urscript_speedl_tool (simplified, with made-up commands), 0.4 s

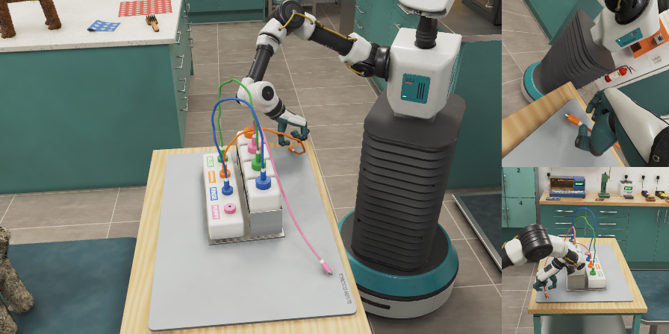R 116 850 1360, 7 98 -17, 92 0 38, 13, tips 17 27 106, 17 67 108, 6 43 74, -10 41 66, -21 40 59. Base. Camera 1741, -2 57 82, 100 3 0

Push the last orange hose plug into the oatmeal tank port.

speedl(in_tool([0.001, 0.000, 0.001, 0.01, 0.22, 0.01]), a=5)
rq_move(219)
set_thumb([0.000, 0.000, 0.000])
set_index([0.000, 0.000, 0.000])
set_middle([0.000, 0.000, 0.000])
set_ring([0.000, 0.000, 0.000])
set_little([0.000, 0.000, 0.000])
set_base([0.000, 0.000, 0.000])
